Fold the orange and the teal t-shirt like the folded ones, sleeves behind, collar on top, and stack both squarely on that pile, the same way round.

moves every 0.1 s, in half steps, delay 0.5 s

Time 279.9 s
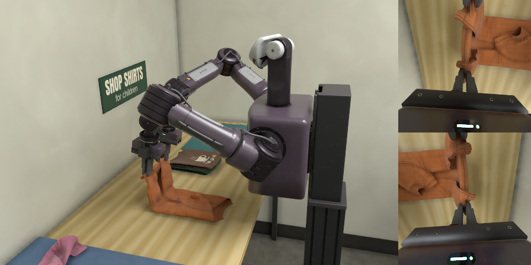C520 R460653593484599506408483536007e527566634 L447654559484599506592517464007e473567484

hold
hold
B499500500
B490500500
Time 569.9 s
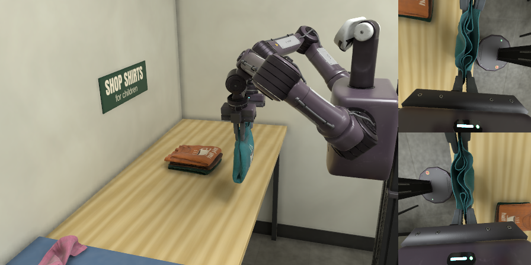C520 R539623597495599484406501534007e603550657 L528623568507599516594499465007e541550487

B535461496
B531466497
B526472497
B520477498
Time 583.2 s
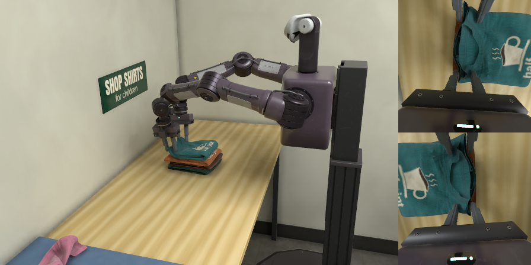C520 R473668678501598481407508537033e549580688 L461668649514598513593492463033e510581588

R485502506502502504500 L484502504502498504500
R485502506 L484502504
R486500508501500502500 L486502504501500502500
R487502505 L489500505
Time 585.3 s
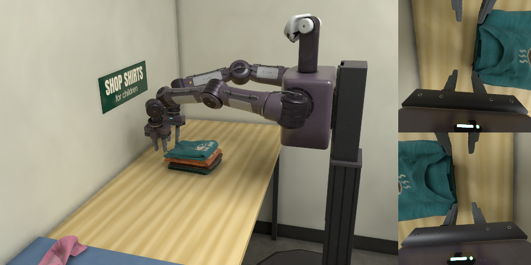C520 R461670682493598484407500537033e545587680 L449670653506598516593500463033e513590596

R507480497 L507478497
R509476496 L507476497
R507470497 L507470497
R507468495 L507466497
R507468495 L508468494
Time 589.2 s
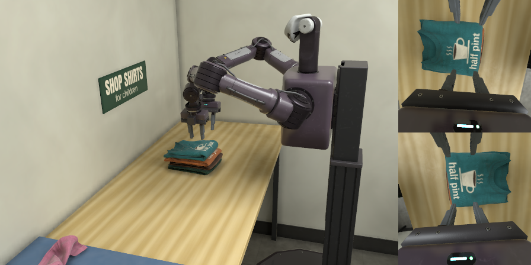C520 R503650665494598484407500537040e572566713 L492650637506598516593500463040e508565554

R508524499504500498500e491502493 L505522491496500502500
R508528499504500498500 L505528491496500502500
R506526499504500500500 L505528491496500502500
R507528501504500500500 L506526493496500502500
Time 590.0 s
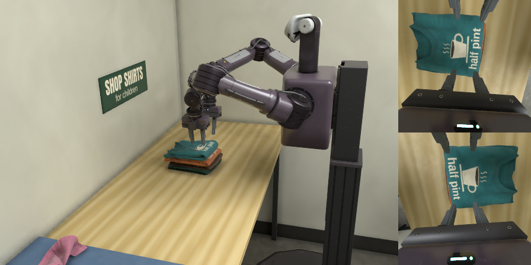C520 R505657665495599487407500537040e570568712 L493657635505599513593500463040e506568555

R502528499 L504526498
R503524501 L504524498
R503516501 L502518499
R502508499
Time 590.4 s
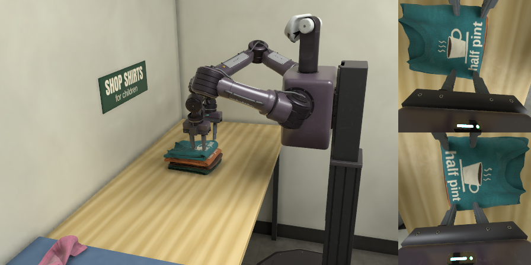C520 R505663665496599490407500537040e568570711 L493663634504599510593500463040e506570558

L501502497
hold
hold
hold
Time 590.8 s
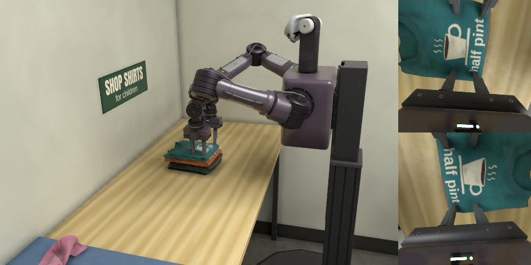C520 R506669665497599490407500537040e566573711 L493669634504599510593500463040e505572559

hold
R502500499
R499504498 L502504499
R499510498501500502500 L502510499
R502514499 L502512499
R502514499 L502510499
R502514499 L502508499
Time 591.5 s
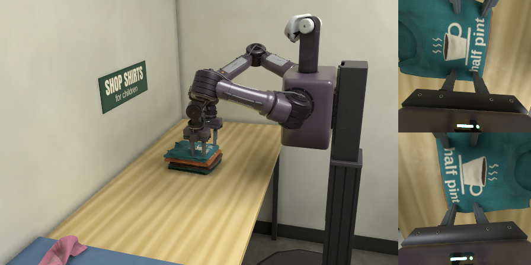C520 R506669665496599490407500537040e566573711 L493669634504599510593500463040e505573559

R502512499 L502508499
L502506499
R502500499 L502504499
R502502499
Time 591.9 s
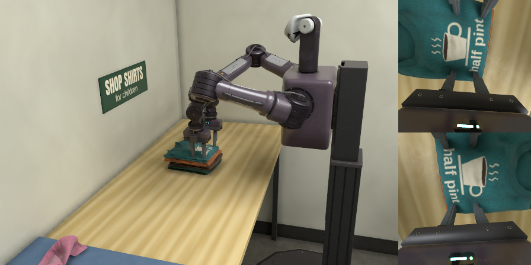C520 R505672665496599490407500537040e565575711 L493671634504599510593500463040e504574559

L502504499
R502504499
R502504499
L502504499
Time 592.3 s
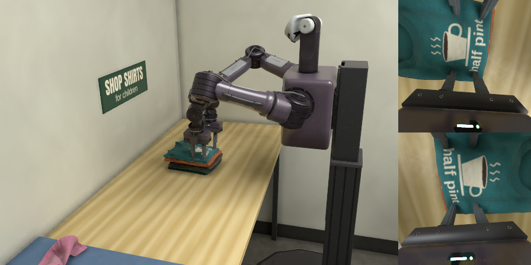C520 R505673665496599490407499537039e565576711 L493672634504599510593500463040e504574559

R502504499
hold
R502504499
hold
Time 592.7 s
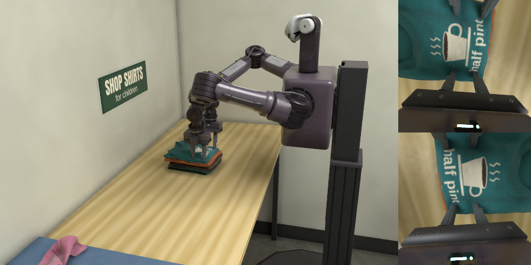C520 R505673665495599490407499537039e565576711 L493673634504599510593500463040e504575560

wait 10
R503496501 L502496499
R503490501 L501490497
R502480499 L501482497
R502472499 L501474497
R503468501502498499500 L502468499499498503500
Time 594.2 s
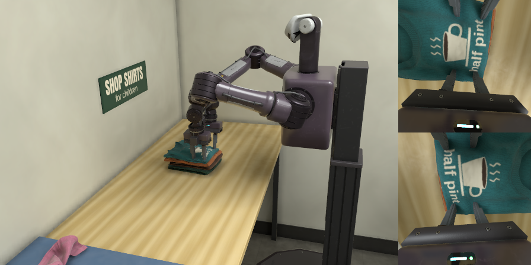C520 R505674665495599490407499537039e565576711 L493673634504599510593500463040e504575560

R501466502 L502466499
R496462502499500498500 L498464501500500500500
R491460504 L490462502
R478460509 L478458509
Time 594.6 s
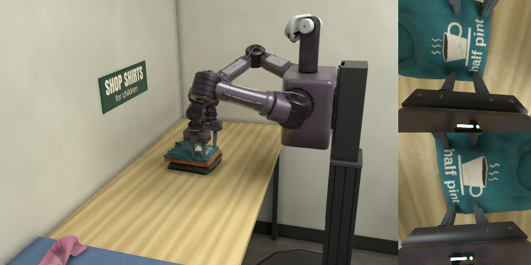C520 R505670665496599490407500537040e566574711 L493670634504599510593500463040e504573559

R466460512 L467460514
R461466515 L460466517
R457476516e479488470 L457476516e509490535
R459488515 L459486515
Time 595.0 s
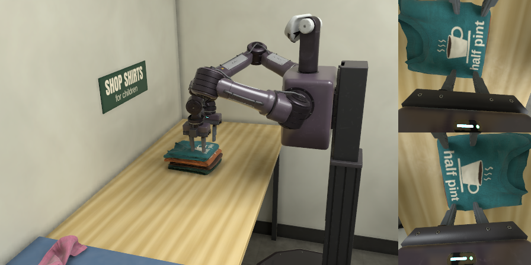C520 R504662666497599490407500537040e567571710 L492662635503599510593500464040e506570558

R462494514 L463494516
R467500514 L467500514
R469500513 L468500512
R476500510 L475498508
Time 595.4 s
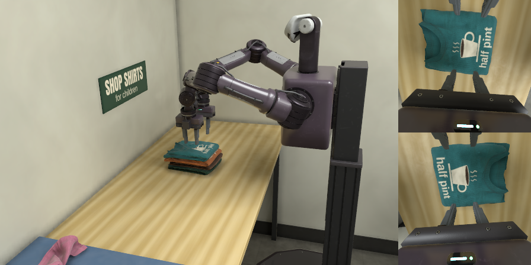C520 R495655669497599490407501536040e564567706 L483655638504599509593500464040e507567563

R483498505 L483498507
R492498501
R500498500
hold
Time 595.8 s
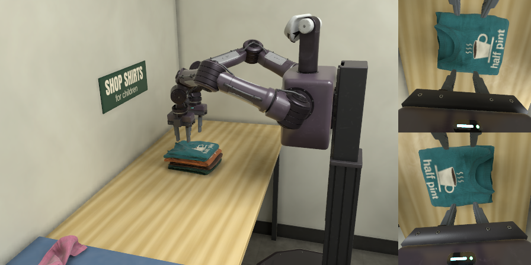C520 R487654673497599490407501536040e560568700 L474654641504599509593500464040e508567570

L502498499
R502500499
R502506499 L502506499
R503514497 L502514499
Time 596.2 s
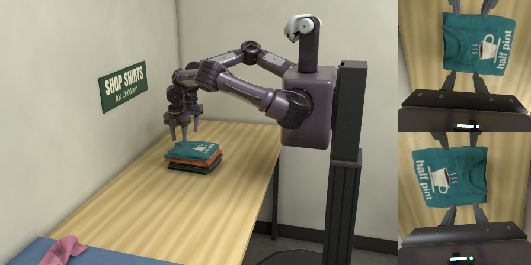C520 R484654674497599490407501536040e558569699 L472654642504599509593500464040e508568572

R502520495 L503522501
R500526496501500502500 L503526501
R501528497 L503528501500502500500
R503526497 L503528501
R503526497 L504528500
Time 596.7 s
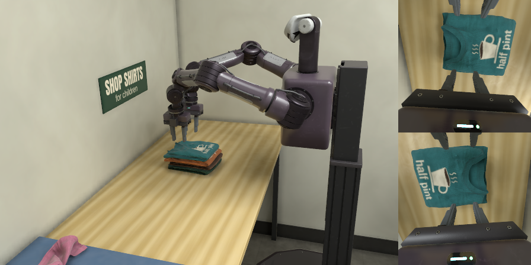C520 R484655674497599490407501536040e558570699 L472655643504599510593500464040e508569572

R504528498 L502526499
R502528499 L502526499
R502526499 L504528498
R502520499 L502522499
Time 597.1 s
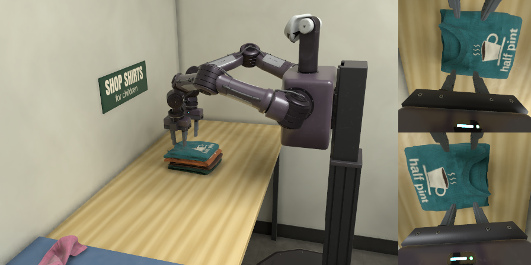C520 R484661673496600491407500536040e557573699 L472661643504599509593500463040e507572573

R504516498 L501516497
R504508498
hold
hold
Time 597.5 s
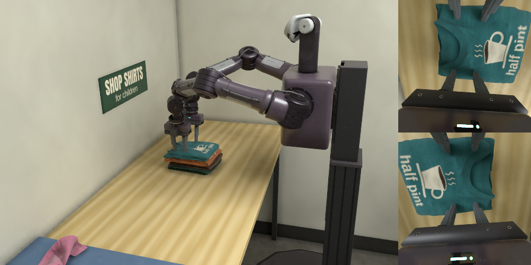C520 R484668673496599491407500537040e556576700 L472667643504599509593500463040e506576574

hold
R502500499 L504500498
R502506499498502501500 L504506498
R504510498 L504512500
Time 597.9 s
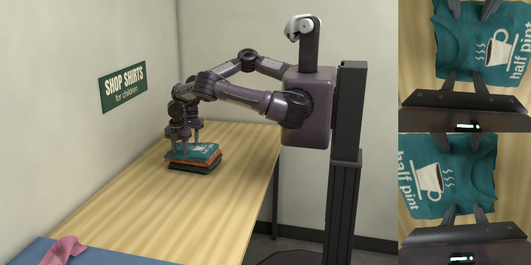C520 R484671673496599491407500536040e556578700 L472671643504599509593500463040e505577574

R504512498 L503514501
R504514498 L502514499
R502512499 L504514498
R502506499 L504510498502500499500
L504502498
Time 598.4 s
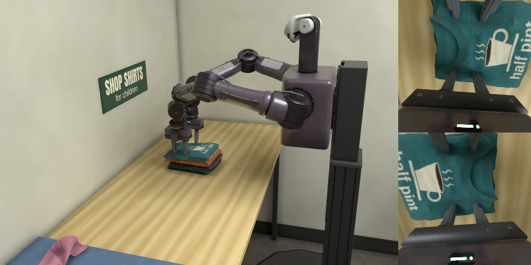C520 R484672673496599490407500537040e556578700 L472672643504599509593500463040e505578574

hold
R502504499 L502504499
hold
hold
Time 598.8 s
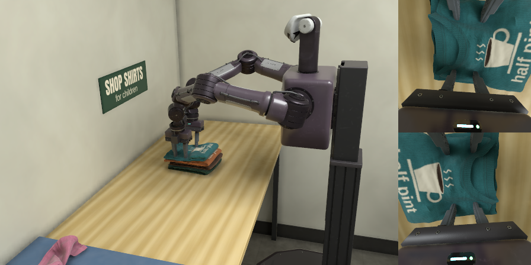C520 R484674673496599490407500537040e555580700 L472674644504599510593500463040e505580574

R504504498
L504504498
hold
R502504499
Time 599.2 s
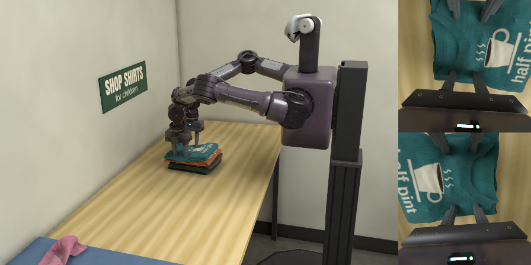C520 R484674673496599490407500537040e555580700 L472674644504599510593500463040e505580574

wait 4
L504504498
hold
R504500498 L504500498
R504494498 L504496498
R502488499 L504488498
R502482499 L504482498
R502476499 L504476498
R504470498502498499504 L502470499498498501504
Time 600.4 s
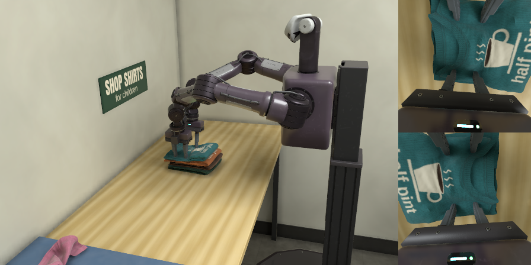C520 R484674673496599490407500537040e555580700 L472674644504599510593500463040e505580574

R504464498 L503464497
R504460498500500500514 L505460496498500501514
R514456498 L511456491
R525452498502500499524 L523454483498500501522
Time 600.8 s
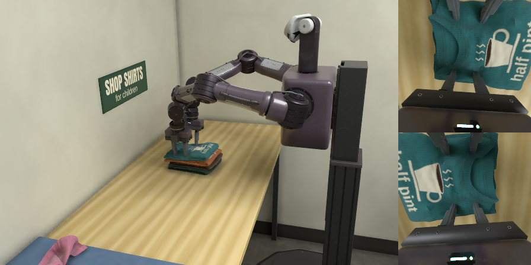C520 R484671673496599490407500537040e556578700 L472672644504599510593500463040e505578573

R540450498504500498500 L536450472
R552450495504500498512 L545448463498500501510
R559452496e535468522 L552450458e508466457
R562454497502500499508e539464520 L553454456498500501508
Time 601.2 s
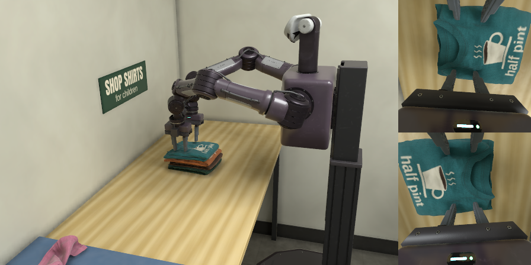C520 R484663672496599490407500537041e558574701 L473664643504600509593500464049e506573572

R562460497e538466517 L552460454496500500500e515466459
R559466496501500497506e539464510 L548466455496500500506e519464464
R558472499503500497500e536468508 L547472456e517474462
R559474501504500498505e536478513 L545474457498500501506e515478463
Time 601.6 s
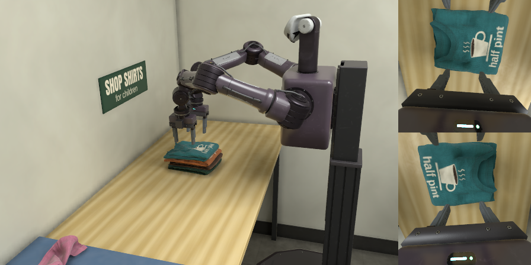C520 R494653672497600493407500537074e565566706 L481653637503600508593500464074e508566562

R559476501504500498500e537484515 L546476454496500502500e517478464
R562476502503500497506e541476509 L547478452496500500505e521478463
R564478503e544474507 L546478450496500500500e520480461
R564480503504500498505 L545480448496500502505e523482457
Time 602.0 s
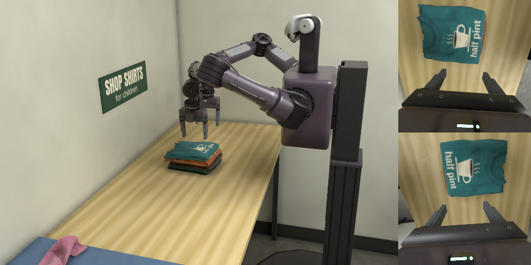C520 R507644672497600494407500537088e575558710 L492644627502600506593500464088e511558551

R565484505 L545484448e525484457
R563486506504500498504e545486509 L543486447496500500504
R559490505e543482503 L538490451e521492463
R552492504e535492507 L534494457e525488467
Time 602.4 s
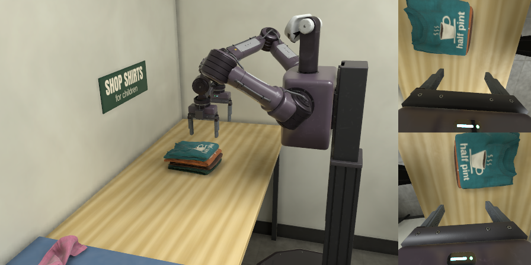C520 R520639672499600496407500537099e585553713 L502639617501600504593500464099e516553541

R543496503501500497500 L529496466498500501500e521490474
R534498503 L523496473
R520498502502500499500 L513498484
L506500493
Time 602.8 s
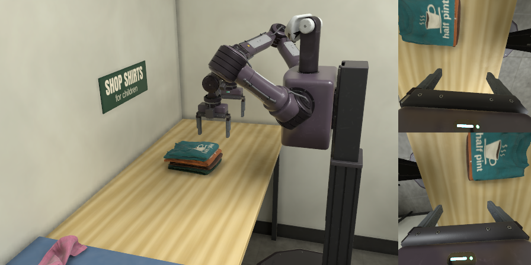C520 R534636674499600499407500537108e596550716 L511636606500600501593500464108e522551531

L501500497
hold
hold
hold
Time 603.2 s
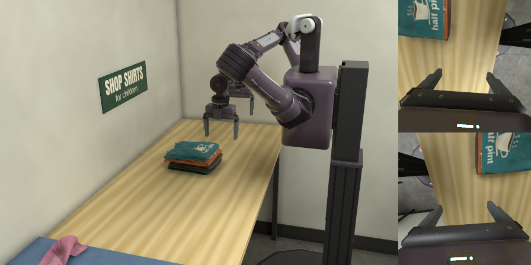C520 R542635675500600500407500537108e602551718 L517635599500600500593500464108e526550526

hold
hold
hold
hold
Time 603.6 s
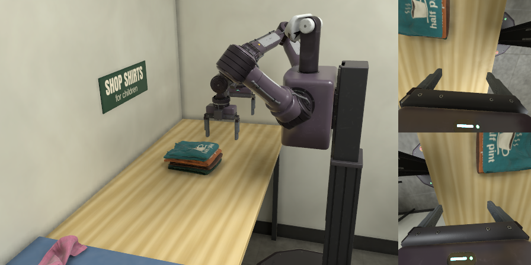C520 R542635675500600500407500537108e602551718 L517635599500600500593500464108e526550525

hold
hold
hold
hold
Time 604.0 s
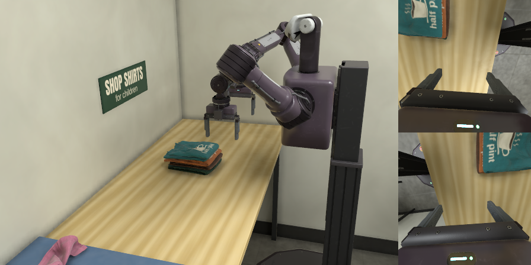C520 R542635675500600500407500537108e602551718 L517635599500600500593500464108e526550525

hold
hold
hold
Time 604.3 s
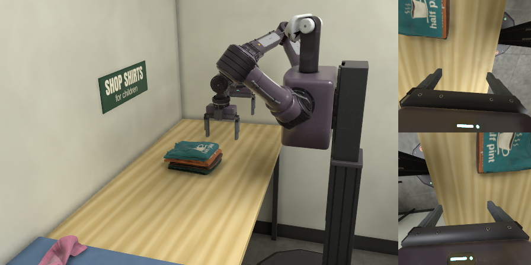C520 R542635675500600500407500537108e602551718 L517635599500600500593500464108e526550525

hold
hold
hold
hold
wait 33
done
